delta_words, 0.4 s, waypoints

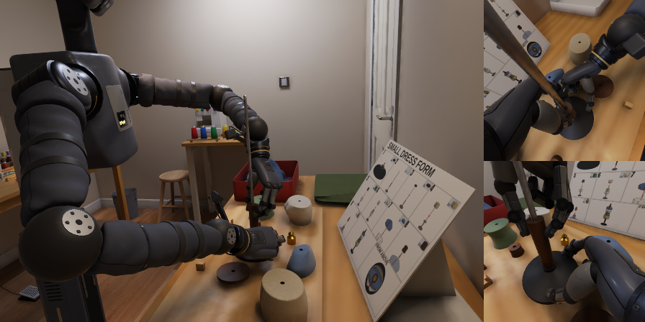R 9 436 774, -8 74 67, 97 -9 23, 71, tips 21 3 124, 24 88 125, 8 89 125, -10 40 65, -21 39 58. L 5 341 805, -39 92 -9, -63 -19 75, 19, tips 15 -30 124, 23 -63 125, 6 -65 125, -10 -41 57, -22 -42 51. Base. Camera 1270, -2 25 97, 100 8 0

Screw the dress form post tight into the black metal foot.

R left 1 down 10 tipnear 1 close 3t495503500i500500500m498499500r500500500l500500500 L right 1 down 1 near 2 cw 40 close 14t499491497i499504499m500505499r500498499l500500500 B500500500
